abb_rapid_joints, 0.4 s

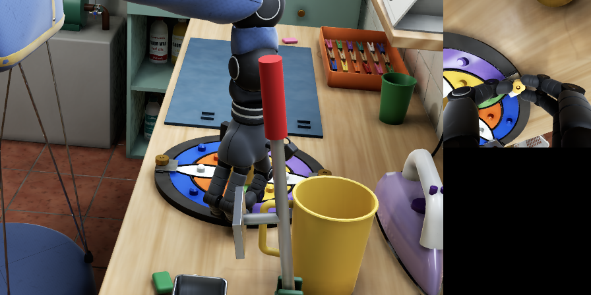R joints 118 58 -130 96 -72 12 -122, 750 -545 864, 0 0 -100, -41 -91 0, 12, tips 0 -19 158, 15 15 159, -15 17 160. Torso joints 612. Base. Camera 869 -1579 1522, -14 88 -46, 98 19 7
MoveAbsJ [117.5,58.5,-130.3,95.7,-72.4,12.2,-121.8], vmax, fine, tool0;
g_MoveTo 12.4;
Set_thumb [0.0,-18.7,157.9];
Set_index [15.2,15.5,158.9];
Set_middle [-15.2,17.0,159.7];
Set_torso [612.5];
Set_base [0.0,0.0,0.0];

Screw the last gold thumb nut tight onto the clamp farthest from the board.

MoveAbsJ [114.7,59.5,-125.9,95.3,-74.9,10.6,-75.9], vmax, fine, tool0;
g_MoveTo 0.0;
Set_thumb [0.0,-6.1,151.5];
Set_index [15.2,7.6,155.5];
Set_middle [-15.2,6.5,154.2];
